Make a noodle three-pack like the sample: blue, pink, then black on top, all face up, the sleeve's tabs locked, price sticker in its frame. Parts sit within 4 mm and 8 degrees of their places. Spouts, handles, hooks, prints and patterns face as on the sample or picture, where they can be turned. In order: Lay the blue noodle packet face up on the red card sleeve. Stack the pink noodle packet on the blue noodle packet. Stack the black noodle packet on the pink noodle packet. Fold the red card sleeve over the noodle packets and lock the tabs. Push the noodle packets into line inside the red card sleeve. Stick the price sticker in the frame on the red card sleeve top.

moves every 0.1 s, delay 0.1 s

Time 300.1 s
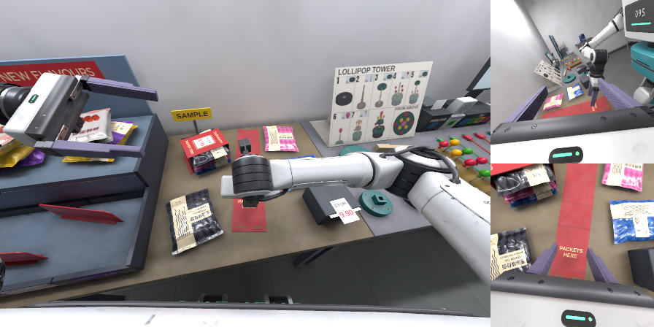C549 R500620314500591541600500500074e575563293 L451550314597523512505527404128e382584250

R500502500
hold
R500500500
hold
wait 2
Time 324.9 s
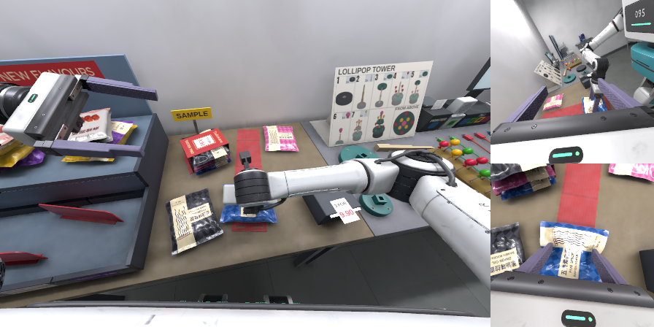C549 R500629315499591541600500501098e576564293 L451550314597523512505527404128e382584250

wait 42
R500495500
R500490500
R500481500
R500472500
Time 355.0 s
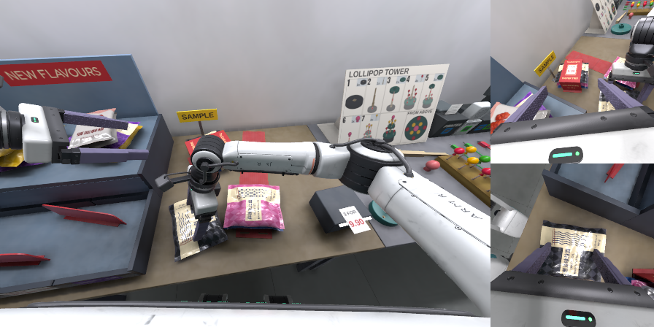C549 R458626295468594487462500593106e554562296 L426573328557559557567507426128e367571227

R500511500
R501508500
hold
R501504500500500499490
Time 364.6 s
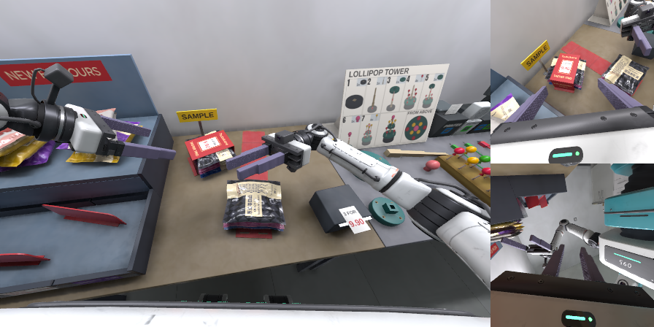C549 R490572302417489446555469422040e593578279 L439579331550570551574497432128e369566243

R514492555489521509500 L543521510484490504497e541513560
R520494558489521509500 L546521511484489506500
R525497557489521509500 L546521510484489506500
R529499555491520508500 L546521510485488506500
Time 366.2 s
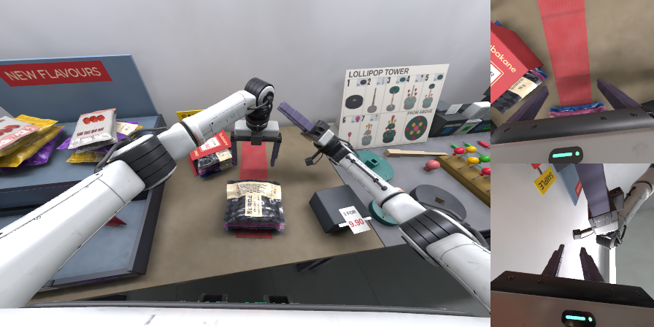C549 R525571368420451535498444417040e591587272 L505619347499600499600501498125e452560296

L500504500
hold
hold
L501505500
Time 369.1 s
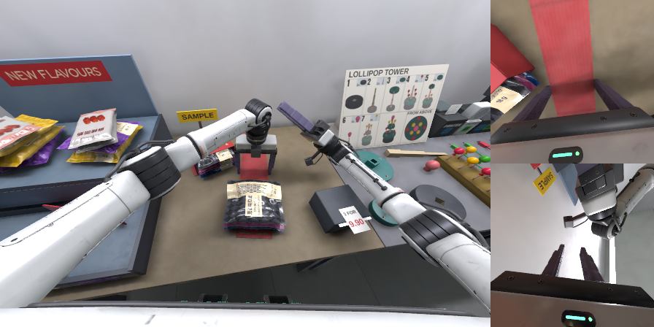C549 R525571368420451535498444417040e591587272 L506633347500600500600500497109e453565294

L500494500512499500500
L500491500516500500500
L500491499517500500500e476514496
L499491498518500500500
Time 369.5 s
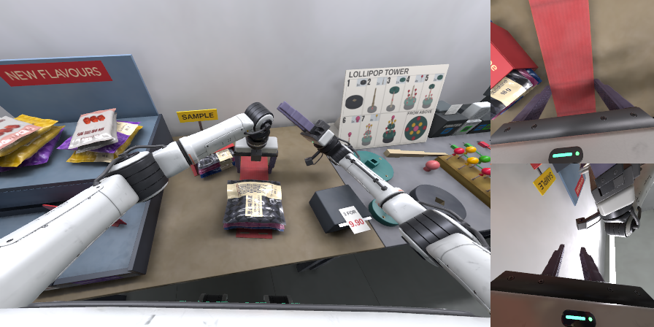C549 R525571368420451535498444417040e591587273 L506630347500599517600500497109e444568294

L499491498518500500500
L499491497517500500500
L500491496517500500500
L500491496518500500500e488501499
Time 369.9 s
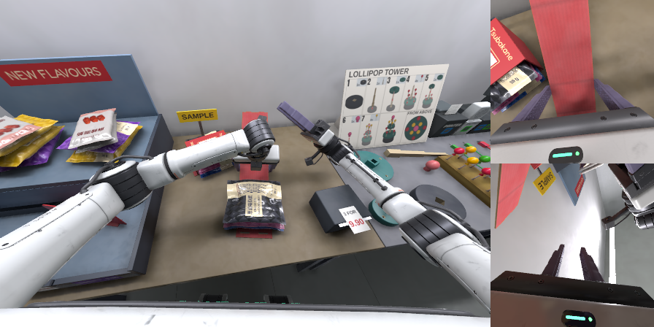C549 R525571368420451535498444417040e591587272 L506625346501591542600500498109e435573292

L500491495518500500500e489495502
L500491494517500500500e492492503
L500492494517500500500e495491504
L500492493517500500500e500488505
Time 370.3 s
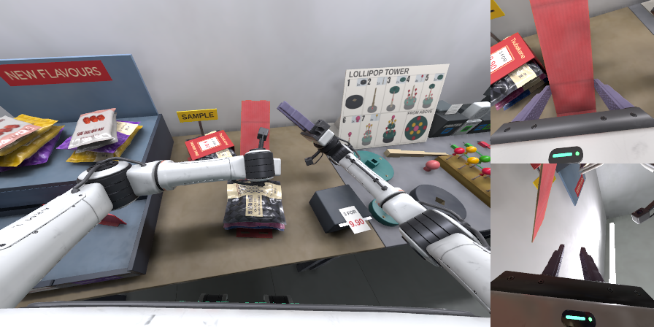C549 R525571368420451535498444417040e591587272 L506621344502576565600500498109e430572292

L501493492517500500500e507472512
L501494491516500500500e517457517
L500496493512500500500e521462513
L500497496507500500500e518474507
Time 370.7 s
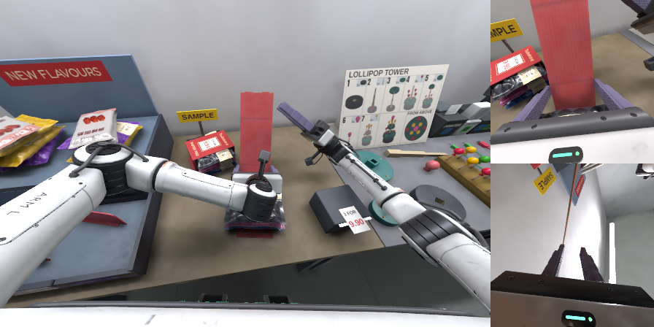C549 R525571368420451535498444417040e591587273 L506618340502556583600500498109e433561297

L499499498503500500500e509484504
hold
hold
hold
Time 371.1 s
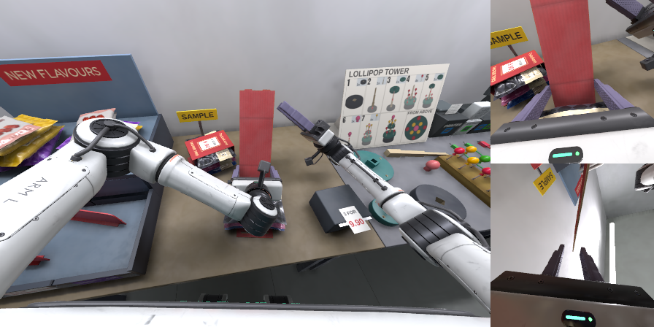C549 R525571368420451535498444417040e591587272 L506617339502550586600500498109e438553299

hold
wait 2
R496500498
R491500495501500500493
R485503494
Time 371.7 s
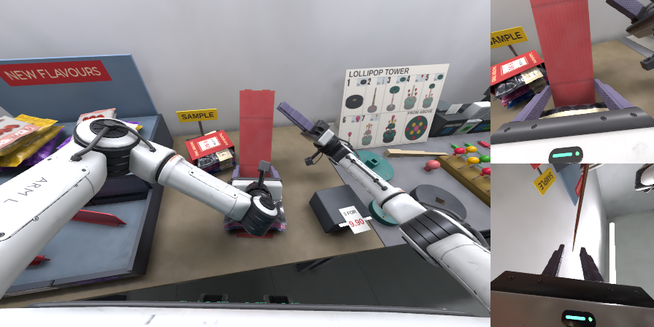C549 R524571368420451535498444417040e591587272 L506617339502550586600500498109e438553299

R480505494501500500500
R482506496
R488504498500500499494
R495502499
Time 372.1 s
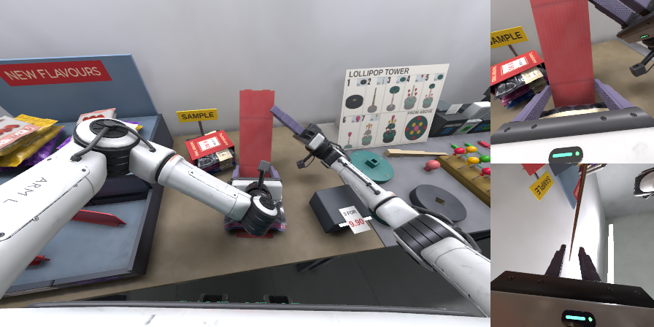C549 R517573366420451534498445416033e589590271 L506617339502550586600500498109e438553299

R499500500500500500500
R500500500
R500500500500500500493
R500500500
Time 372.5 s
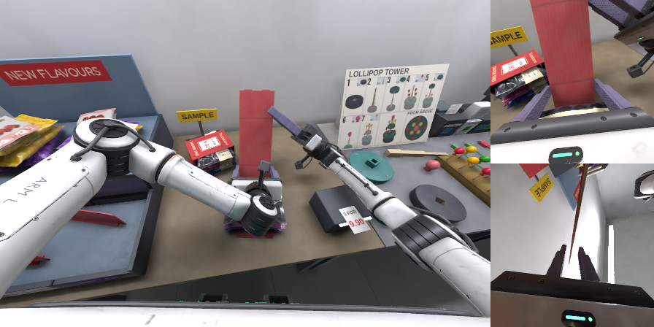C549 R516573365420451534497445416030e588590271 L506617339502551586600500498109e438553299

R500500500500500500493
hold
R500500500500500500494
hold
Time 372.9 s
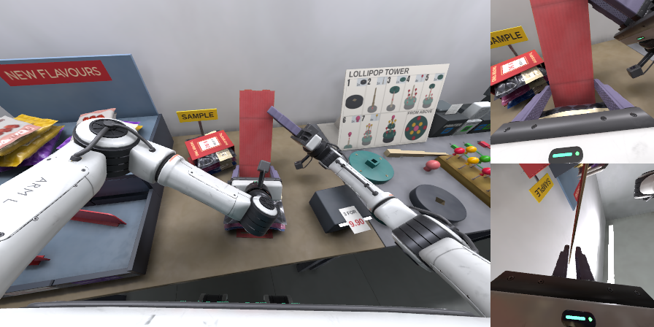C549 R516573365420451534497445416016e588590271 L506617339502551586600500498109e438553299

R500500500500500500497
hold
R500500500500500500497
hold
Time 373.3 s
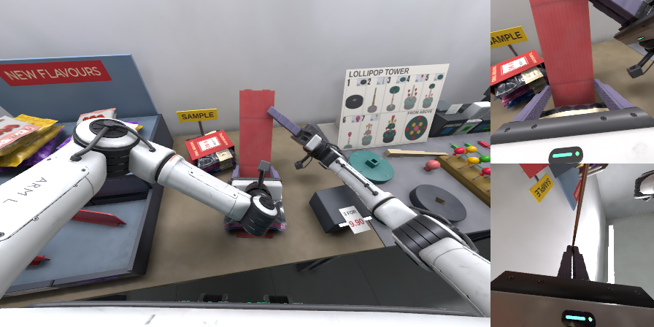C549 R516573365420451534497445416004e588590271 L506617339502551586600500498109e438553299

hold
hold
hold
R500500500500500500504
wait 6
R500498497504500500500
R500495493509500500500
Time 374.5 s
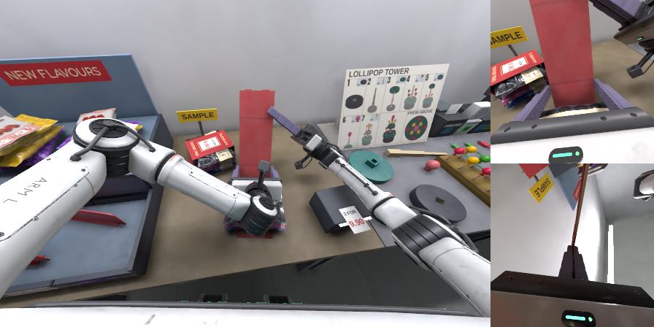C549 R516573365420451534498445416002e588590271 L506617339502551586600500498109e438553299

R499492487516500499500
R499490481522501499500
R499491480523500499500
R500492482521500499500 L500500500500500501517
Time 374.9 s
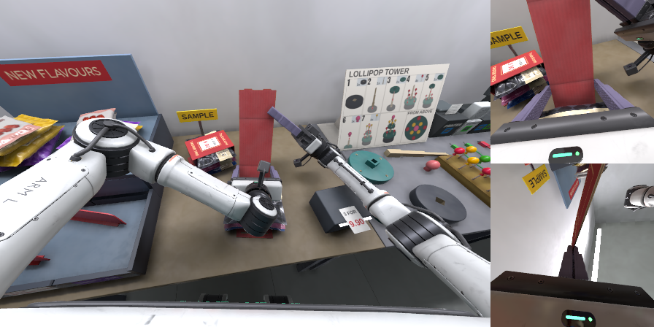C549 R516571361420446525497461408002e585590273 L506617339502550586600500498109e438553299

R499494484517500499500
R499495487514500499500
R500496489513500499500
R499497489513500500500
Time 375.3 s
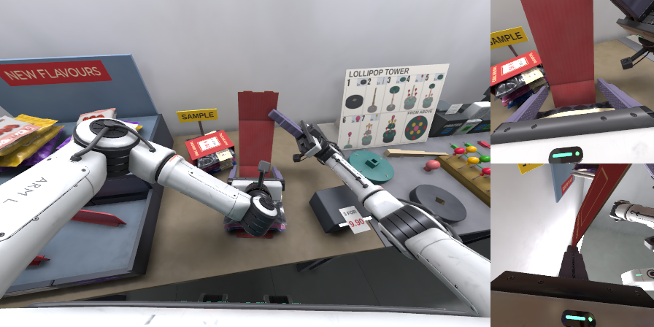C549 R516568353419442507497492400002e582588276 L506617339502550586600500498126e438553299

R499498488513500500500
R499498488513500499500 L500499500
R499499488513500499500 L500495497
R499500488513500499500 L500489494e503487502
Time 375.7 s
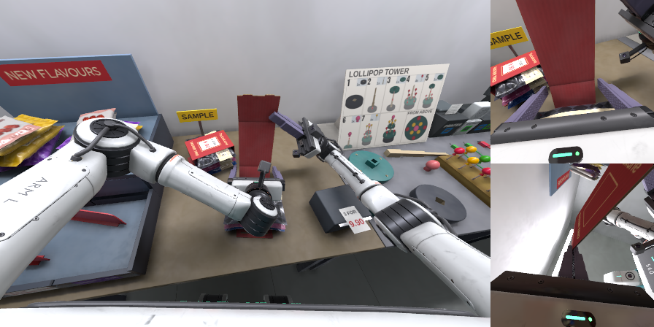C549 R515567348419441497497509400002e580586278 L506617339502550586600500498126e438553299

R499500486514500499500 L497479488e504473504
R499501483517500499500 L490473483498500500496e500460504
R499501476522500499500 L469476485492500500500e478448501
R498502470527500498500 L448483489486500501500e448453495
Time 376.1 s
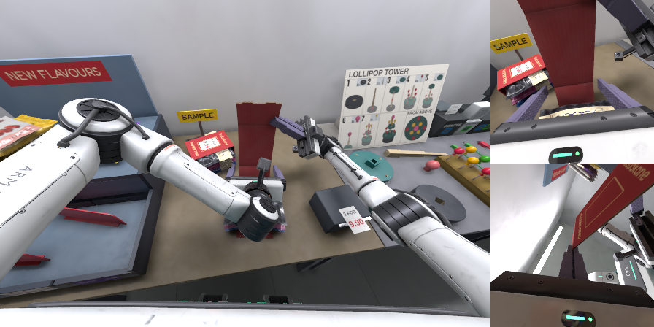C549 R515567341419444483498533406002e578584281 L504609334502551586600500497126e438543300

R498504464530500498500 L438488490483500501500e425465486
R498505460531500498500 L436490493481499501500e421471475
R499509459531500499500 L444493499478499501496e429475468
R499512461530500499500 L458495507475500501500e450481470
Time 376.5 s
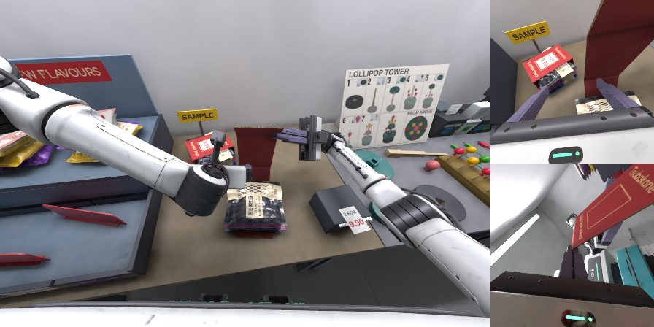C549 R515568325418458461498570428002e584584279 L479602329502570571600501497122e410525294

R499515462530500499500 L479497519473499502496
R499518464531500499500 L500499527471499501500
R500519469529500499500 L520501525472500501496
R499520472526500499500 L531504519475500501500
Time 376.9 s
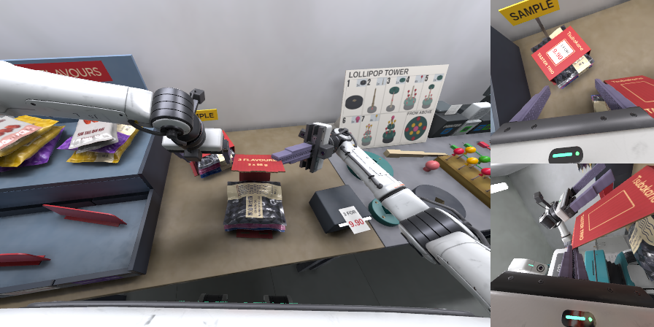C549 R514574308418481447499594467002e592586273 L469601337500593538600501498114e400519288

R499522473527500499500 L544506510480500500496
R499525474529500499500 L556509500485500500500
R500528475530499499500 L559517494488500500496
R500531477530499499500e514506478 L555526492490500500500
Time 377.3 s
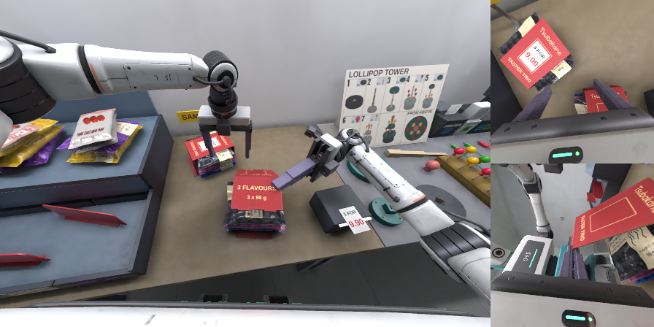C549 R514584296417506444501600509002e599588265 L488603341500600506600501497106e425524298

R499532480530500499500 L539537491494499500496
R499532483530500499500 L519547491498499500500
R499532487531499498500 L505547491500500500496
R500530492531499498500 L500539489
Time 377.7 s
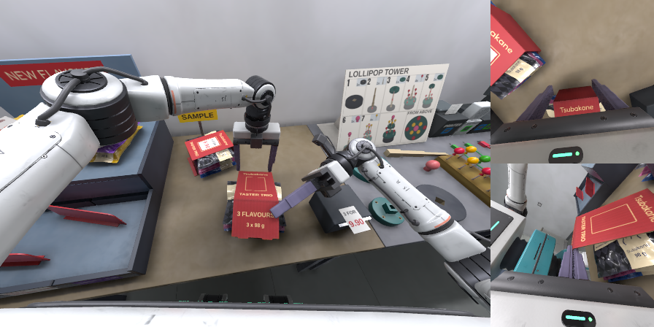C549 R514598287417531453502585552002e606590254 L505619337499600495600501497098e444536300

R500527495529499499500 L499527488501500500496
R500525498527499499500 L499513489
R500520500525500499500 L499505492500500500496
R500516501522500499500
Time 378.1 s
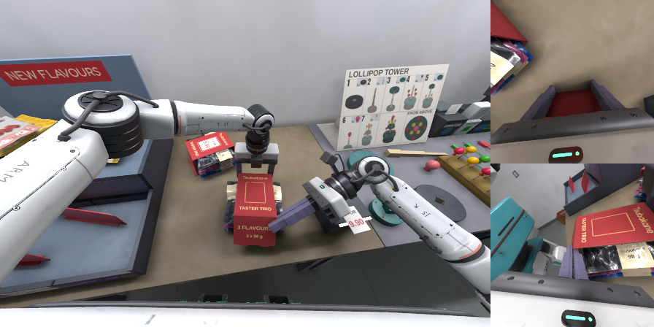C549 R514611285418550471503554584002e612590244 L505631332499600495600501497090e443542300

R501510503520500499500 L500500498500500500496
R501505503517500499500
R500502503514500500500
R500501503513500500500
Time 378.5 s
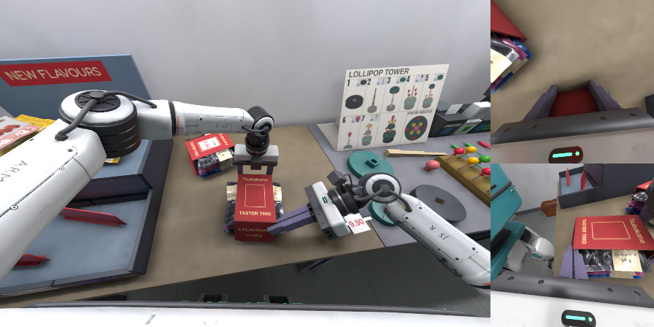C549 R514616285419557487503526597002e616588237 L505631331499600495600501497082e443542300

R500500503511500500500
R500500502509500500500
R500500501506500500500 L500500500499500500497
hold
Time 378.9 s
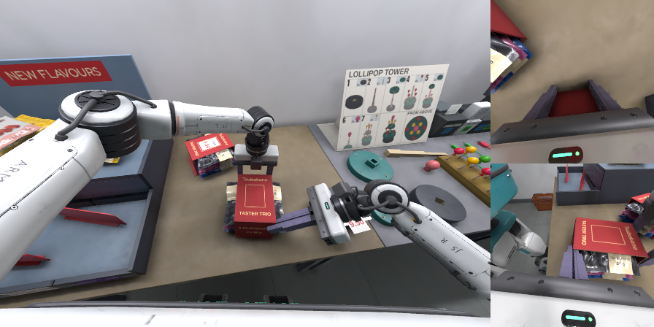C549 R514616286419559497503509600002e617587233 L505631331499600495600501497082e443542300

hold
hold
hold
hold
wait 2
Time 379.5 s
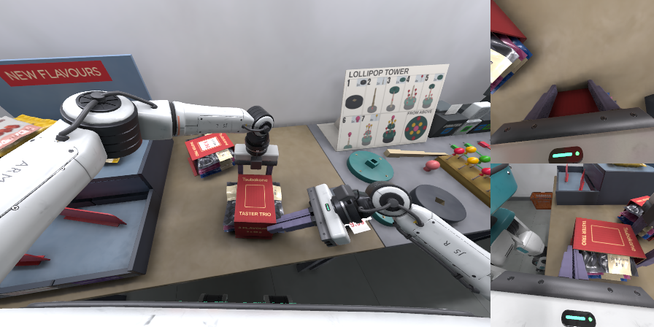C549 R514616287419559498503507600002e618587232 L505631331499600495600501497079e443542300

R500501501
hold
hold
hold
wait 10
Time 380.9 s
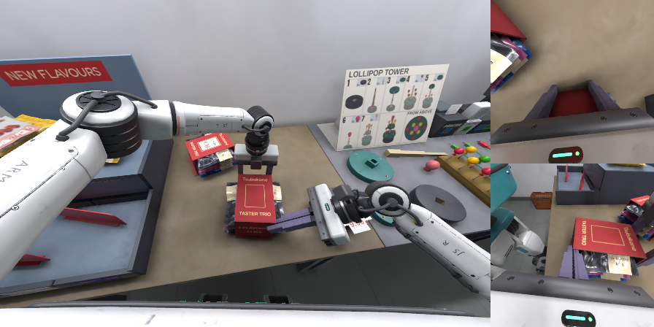C549 R514616287419559498503507600002e618587232 L505631331499600495600501497079e443542300

hold
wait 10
R500503500501500500500
R500505500502500501500
R500506500502500501500
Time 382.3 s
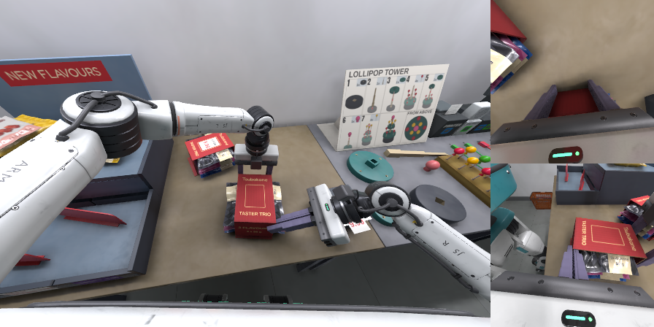C549 R514617287419559498503507600002e618587232 L505631331499600495600501497079e443542300

R500505501502500500500
hold
hold
hold
R500503501501500500500
